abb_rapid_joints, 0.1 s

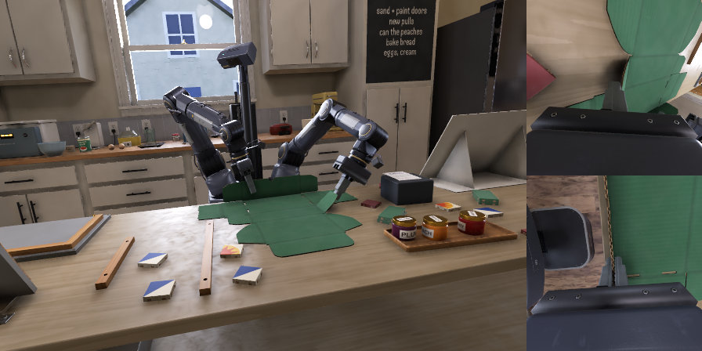R joints 1 25 26 103 -20 56 -57, 433 -68 861, 3 26 -97, 100 0 3, 3. L joints 8 48 5 56 12 78 -7, 613 177 859, 0 -57 -82, 1 -82 57, 0. Torso joints 363. Base. Camera 1424 -220 1142, -96 19 -22, 21 98 -6
T_ROB_R: MoveAbsJ [1.3,25.0,26.4,103.0,-19.7,56.1,-56.6], vmax, fine, tool0;
T_ROB_R: g_MoveTo 2.6;
T_ROB_L: MoveAbsJ [7.5,47.6,4.5,55.7,11.7,78.0,-6.7], vmax, fine, tool0;
T_ROB_L: g_MoveTo 0.0;
Set_torso [362.7];
Set_base [0.0,0.0,0.0];

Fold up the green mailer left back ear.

T_ROB_R: MoveAbsJ [1.8,25.2,26.6,103.0,-19.5,55.9,-57.3], vmax, fine, tool0;
T_ROB_R: g_MoveTo 0.3;
T_ROB_L: MoveAbsJ [3.6,46.7,4.0,55.2,10.6,78.3,-2.7], vmax, fine, tool0;
Set_base [-0.1,0.0,0.0];
